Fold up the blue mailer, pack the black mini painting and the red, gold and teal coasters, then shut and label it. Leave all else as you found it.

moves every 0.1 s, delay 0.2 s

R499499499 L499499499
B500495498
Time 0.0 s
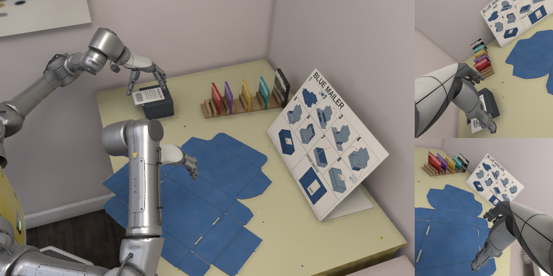C545 R474716430500600500592500538104t509490633i525612635m507613635r489613631e460701342 L448722534500600500408500461104t509510633i525388635m506387635r489387631e366724566

B499482493
B498466487
B497454483
B497449481
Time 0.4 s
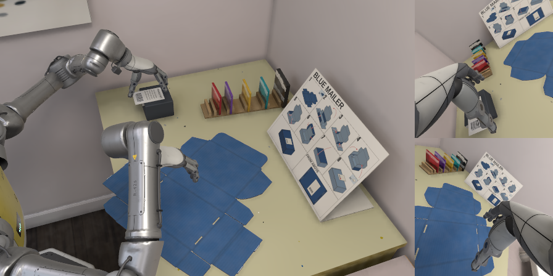C545 R476716426500600499593500537104t509490633i525612635m507613635r489613631e460701338 L450723530500600499407500463104t509510633i525388635m506387635r489387631e368724563

B497453482
R498499503 L498500503 B498465486
B499481492
hold
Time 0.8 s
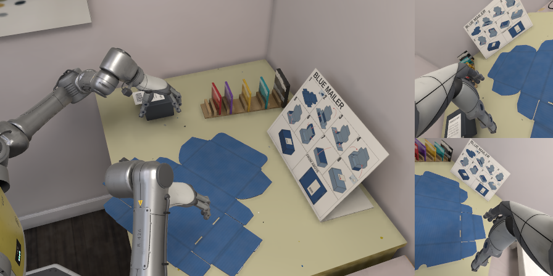C545 R483717394499600500595500532104t509490633i525612635m507613635r489613631e462701308 L464722500500600500405500468104t509510633i525388635m506387635r489387631e384724539

hold
hold
hold
hold
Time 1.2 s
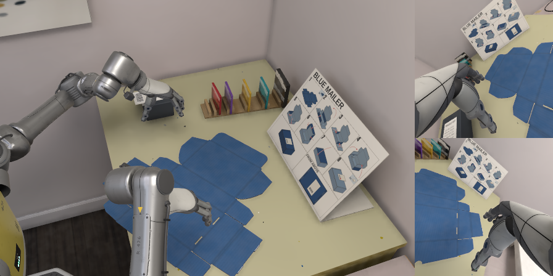C545 R483716395500600500595500532104t509490633i525612635m507613635r489613631e462701307 L464722500500600500405500468104t509510633i525388635m506387635r489387631e385724537

hold
hold
hold
R499498500 L499498500
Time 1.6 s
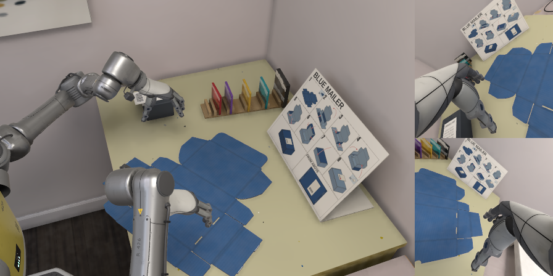C545 R484716394500600500595500531104t509490633i525612635m507613635r489613631e462701306 L464722499500600500405500468104t509510633i525388635m506387635r489387631e385724537

R499495499e501497501 L499495499e501497499
R499491499e501493501 L499490499e501492499
R499487499e500488500 L499486499e501488499
R499483500e500485501 L499483500e501485499
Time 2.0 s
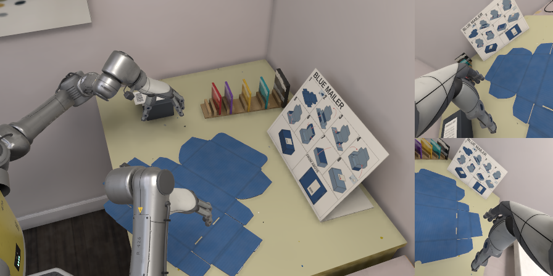C545 R484714394500600500595500532104t509490633i525612635m507613635r489613631e462699306 L464720499500600500405500468104t509510633i525388635m506387635r489387631e385722537

R499479500e501482502 L499479500e502482499
R499476500e501479502 L499476500e502479499
R499473499e501477502 L499473499e502476499
R499474499e500477501 L499474499e502477499
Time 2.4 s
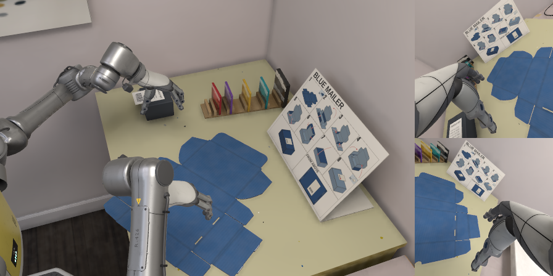C545 R484706394500600500595500532104t509490633i525612635m507613635r489613631e462691307 L464712499500600500405500468104t509510633i525388635m506387635r489387631e385715537

R498477499e501479501 L499477499e501479499
R499478499e501480501 L499478500e501480499
R499477500e501479501 L499477500e501479500
R499478500e501479501 L499477499e501479499
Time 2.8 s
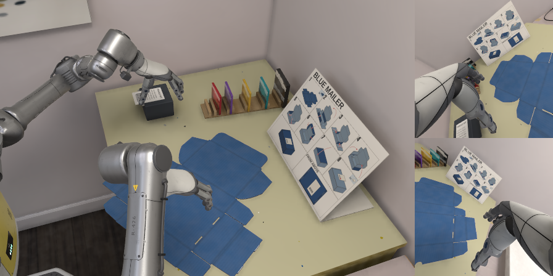C545 R484696394500600500595500532104t509490633i525612635m507613635r489613631e462682307 L464702499500600500405500468104t509510633i525388635m506387635r489387631e385705537

R498476499e501478501 L499476499e501478499
R499475499e501478501 L499475499e501477499
R499475499e501477501 L498475500e501477499
R499476500e501478501 L498475500e501477499
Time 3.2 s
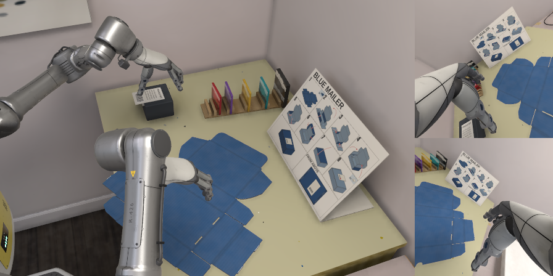C545 R483688394500600500595500532104t509490633i525612635m507613635r489613631e462675307 L464694499500600500405500468104t509510633i525388635m506387635r489387631e385698537

R499475500e500477501 L499475500e501477499
R499478500e501480501 L499478499e502480499
R499479499e501481501 L499479499e502480499
R499479499e501480501 L499478499e501479499
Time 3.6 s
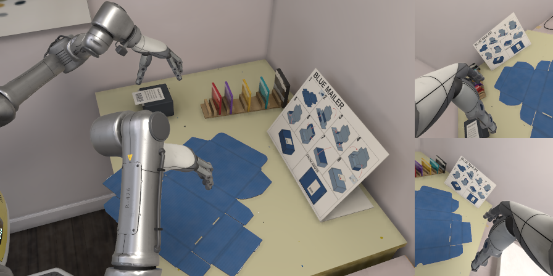C545 R484677394500600500595500532104t509490633i525612635m507613635r489613631e462662307 L464683499500600500405500468104t509510633i525388635m506387635r489387631e385686537

R499477499e501479501 L499477499e501478499
R498476499e501478501 L499476500e501478499
R498475500e501477501 L499475500e501478499
R499476500e501477501 L499476500e501478499
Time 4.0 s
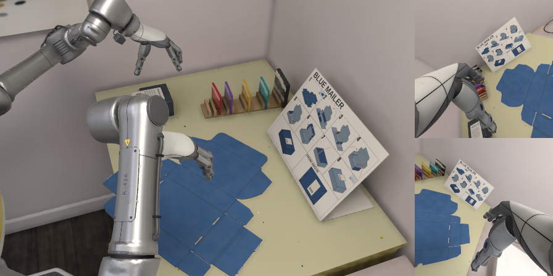C545 R484668394500600500595500532104t509490633i525612635m507613635r489613631e462653307 L464673499500600500405500468104t509510633i525388635m506387635r489387631e385676537

R499476500e501478501 L499477499e501478499
R499476499e501478501 L499475499e501477499
R499475499e501478501 L498474499e502476499
R499475499e501477501 L498474499e502477499
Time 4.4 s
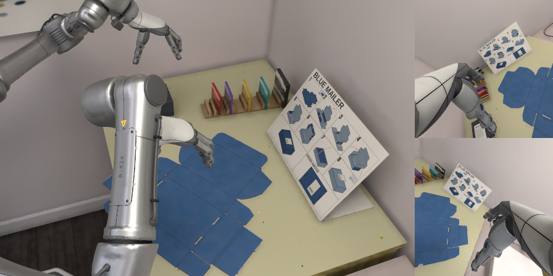C545 R484658394500600500595500532104t509490633i525612635m507613635r489613631e462643307 L464664499500600500405500468104t509510633i525388635m506387635r489387631e385666537

R498476499e501478501 L499476499e501478499
R498476499e501478501 L499477500e501478499
R499476500e501478501 L499476500e501477499
R499475500e501477501 L499475499e501477499
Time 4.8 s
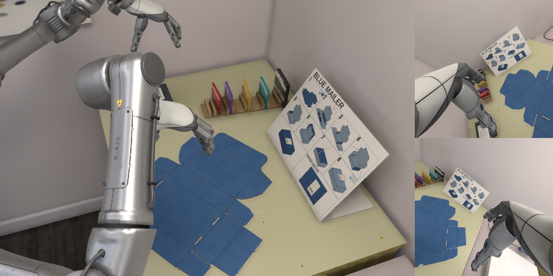C545 R483648394500600500595500532104t509490633i525612635m507613635r489613631e462633307 L464654499500600500405500468104t509510633i525388635m506387635r489387631e385656537

R499477500e501478501 L498477499e501478499
R499480499e501480500 L498480499e500480500
R499484499e501484500 L499484500e500484500
R499488499e501489500 L499487499e501488499
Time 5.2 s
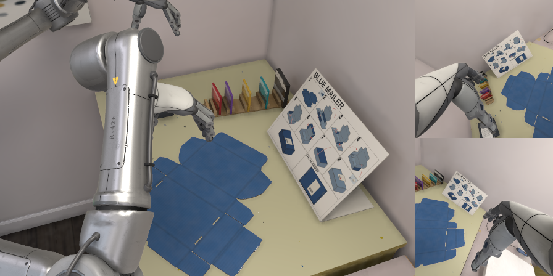C545 R484639394500600500595500532104t509490633i525612635m507613635r489613631e462624307 L464644499500600500405500468104t509510633i525388635m506387635r489387631e385647537

R499492500e501494501 L499492499
hold
hold
hold
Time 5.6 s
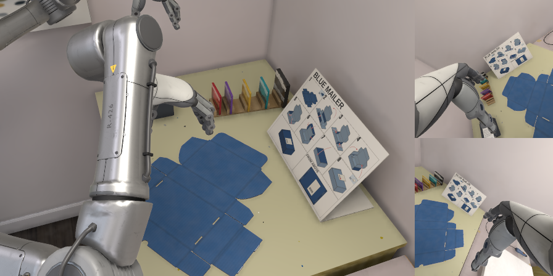C545 R484636394500600500595500532104t509490633i525612635m507613635r489613631e462620306 L464641499500600500405500468104t509510633i525388635m506387635r489387631e385643537

R498498499
hold
hold
R498500501501500501500
R497502504503500502500
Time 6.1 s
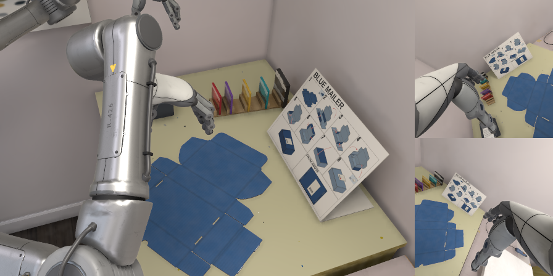C545 R483635394500600500595500532104t509490633i525612635m507613635r489613631e462620306 L464641499500600500405500468104t509510633i525388635m506387635r489387631e385643537

R495506509507500504500
R492510514511500507500e502513499
R489513519514500510500e503518498
R486514523518500514500e503522498
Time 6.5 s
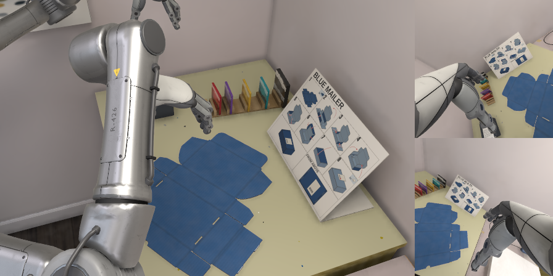C545 R482638398494599509595503532104t509490633i525612635m507613635r489613631e463623306 L464641499500600500405500468104t509510633i525388635m506387635r489387631e385643537

R482513526522501518500e502525496
R479512528525503522500e502532496
R476508529528505527500e501536495
R476502529531507532500e499540493
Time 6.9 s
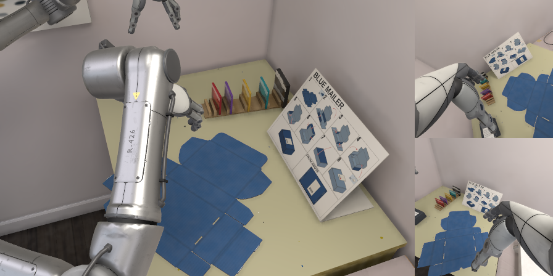C545 R474643410471588537593516533104t509490633i525612635m507613635r489613631e464633304 L464641499500600500405500468104t509510633i525388635m506387635r489387631e385643537

R478494526532509538500e497543492
R483486521534512543500e494547491
R492479514535514549500e490550488
R504474505536516555500e486552486
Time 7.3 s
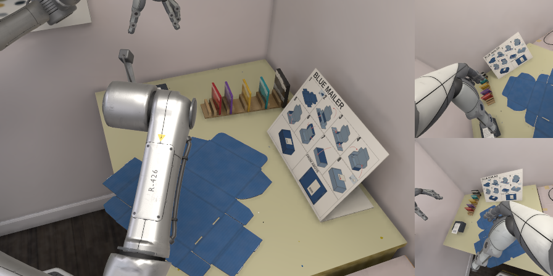C545 R465640423445540573581547535104t509490633i525612635m507613635r489613631e462650301 L464641499500600500405500468104t509510633i525388635m506387635r489387631e385643537

R519472493536517560500e482554486
R537475480537518564500e477555484
R554480468538519569500e474554486
R569482462541517572500e477551496
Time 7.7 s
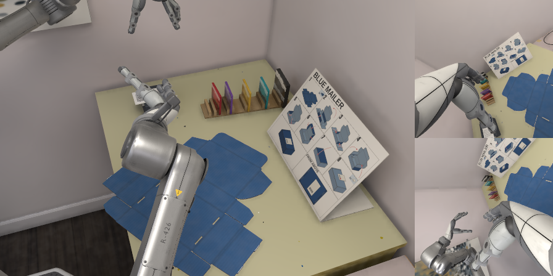C545 R473625422467457584538575553104t509490633i525612635m507613635r489613631e455670294 L464641499500600500405500468104t509510633i525388635m506387635r489387631e385643537

R581484462544514573500e486545511
R592499464546512573500e493539522
R595525466545511574500e496537529
R592561471542512577500e496535531
